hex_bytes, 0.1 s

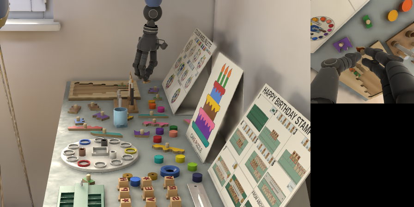R -32 559 2097, -10 99 1, -58 -5 -81, 2, tips 0 -13 177, 15 14 179, -15 9 177. Camera 648, 1 31 95, 100 -2 0

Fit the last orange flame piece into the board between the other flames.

6CF81384B81A7DB95BFFF800800800800800800800800800
